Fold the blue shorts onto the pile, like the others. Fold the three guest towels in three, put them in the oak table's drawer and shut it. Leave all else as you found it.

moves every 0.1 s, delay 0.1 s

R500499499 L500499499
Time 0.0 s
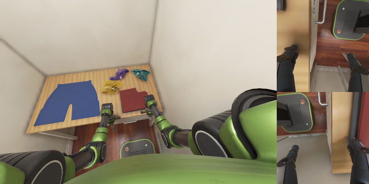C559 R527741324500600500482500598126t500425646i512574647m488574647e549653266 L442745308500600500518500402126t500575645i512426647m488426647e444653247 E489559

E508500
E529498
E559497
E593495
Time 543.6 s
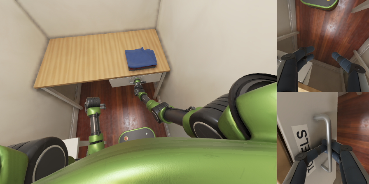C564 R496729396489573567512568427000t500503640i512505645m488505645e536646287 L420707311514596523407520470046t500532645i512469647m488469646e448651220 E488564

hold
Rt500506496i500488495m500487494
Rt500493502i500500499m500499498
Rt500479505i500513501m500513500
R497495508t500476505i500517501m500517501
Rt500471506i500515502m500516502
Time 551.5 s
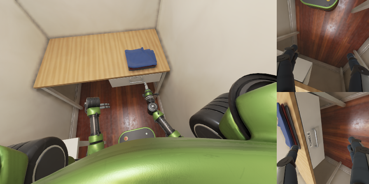C564 R518697348489574566511567427126t500425645i512574647m488574647e571646228 L421707311514596523407520470126t500575645i512426647m488426646e448651219 E488564

R504497494 L500497498
R504497494 L500497498
R504497495 L501497498
R504497495 L501497499
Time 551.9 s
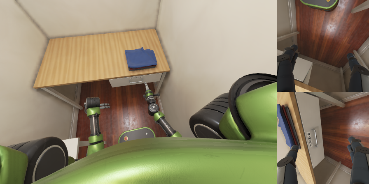C564 R520696346489574566511567427126t500425645i512574647m488574647e572645226 L421706310514596523407520470126t500575645i512426647m488426646e448651219 E488564

R504497495 L501497499
R504497495 L500497499
R504497495 L500496498
R504497494
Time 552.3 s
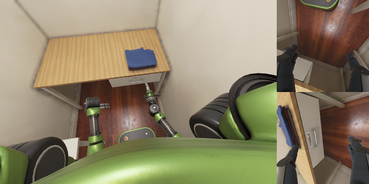C564 R521695345489574566511567427126t500425645i512574647m488574647e573644224 L421705310514596523407520470126t500575645i512426647m488426646e448651218 E488564

R504496494 L500497498
R504496494 L500497498
R504497495 L500497498
R504497495 L501497498
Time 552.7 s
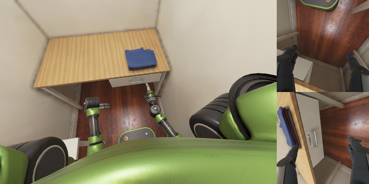C564 R522694344489574566511567427126t500425645i512574647m488574647e574643222 L421704310514596523407520470126t500575645i512426647m488426646e448651218 E488564

R504497495 L501497498
R503497495 L501497498
R503497495 L500497498
R503497495 L500497498
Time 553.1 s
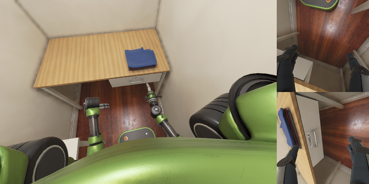C564 R523694342490574566511567426126t500425645i512574647m488574647e574643221 L421703309514596523407520470126t500575645i512426647m488426646e448651218 E488564

R503497495 L500497498
R503498496
hold
L500499499
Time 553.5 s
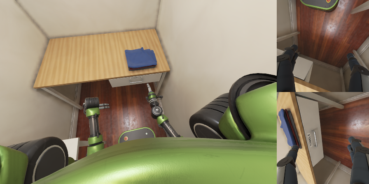C564 R524693341489574566511567427126t500425645i512574647m488574647e575642220 L421702309514596523407520470126t500575645i512426647m488426646e448651217 E488564

R501499499
hold
hold
hold
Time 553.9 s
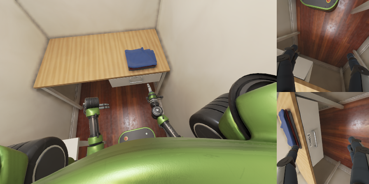C564 R524693341489574566511567427126t500425645i512574647m488574647e575642219 L421702309514596523407520470126t500575645i512426647m488426646e448651217 E488564

hold
hold
hold
hold
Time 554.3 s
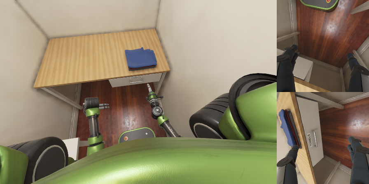C564 R524693341489574566511567427126t500425645i512574647m488574647e575642219 L421702309514596523407520470126t500575645i512426647m488426646e448651217 E488564

done
